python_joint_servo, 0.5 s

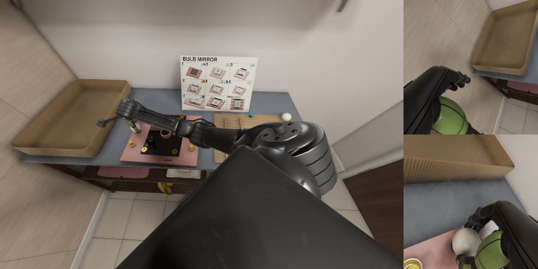R joints 45 8 -38 72 7 -76 42, 629 -101 68, 0 0 -100, 99 -16 0, 41, tips 16 19 124, 24 74 125, 7 75 125, -10 42 56, -22 41 51. L joints 114 62 -73 111 86 -97 48, 442 275 450, 0 0 -100, -100 0 0, 96, tips 15 12 123, 21 -106 124, 4 -106 125, -13 -107 122, -28 -104 102. Torso joints 462. Base. Head -44 55. Camera 75 -48 620, 41 -40 -82, -69 -72 0
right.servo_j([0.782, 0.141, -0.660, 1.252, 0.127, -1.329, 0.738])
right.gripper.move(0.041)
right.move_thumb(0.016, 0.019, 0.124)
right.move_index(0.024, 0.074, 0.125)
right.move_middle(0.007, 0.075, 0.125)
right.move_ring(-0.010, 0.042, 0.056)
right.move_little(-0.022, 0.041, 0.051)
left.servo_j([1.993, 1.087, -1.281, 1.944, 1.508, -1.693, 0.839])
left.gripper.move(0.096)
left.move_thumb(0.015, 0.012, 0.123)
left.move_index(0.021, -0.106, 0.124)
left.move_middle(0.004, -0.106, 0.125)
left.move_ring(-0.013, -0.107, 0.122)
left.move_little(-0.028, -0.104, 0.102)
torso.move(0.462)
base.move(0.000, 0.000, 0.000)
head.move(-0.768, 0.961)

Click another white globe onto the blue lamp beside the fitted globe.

right.servo_j([0.760, 0.136, -0.667, 1.214, 0.110, -1.276, 0.748])
right.gripper.move(0.026)
right.move_thumb(0.016, 0.041, 0.119)
right.move_index(0.023, 0.063, 0.123)
right.move_middle(0.006, 0.063, 0.122)
right.move_ring(-0.011, 0.042, 0.056)
right.move_little(-0.021, 0.041, 0.051)
head.move(-0.765, 0.961)
